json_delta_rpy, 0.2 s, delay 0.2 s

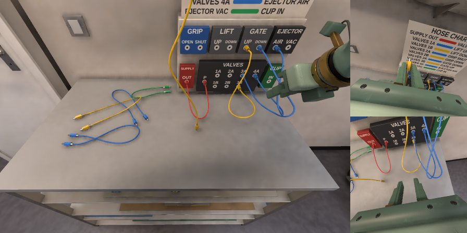R 499 -276 1050, 57 5 -82, 9 -100 0, 28. L 595 -55 1375, 95 1 -30, 1 -100 0, 13. Base. Head 0 46. Camera 184 0 1287, 69 0 -72, 0 -100 0

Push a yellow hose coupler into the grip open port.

{"left": {"position": {"x": -0.1, "y": 0.0, "z": -2.7}, "grip": 0.00}}
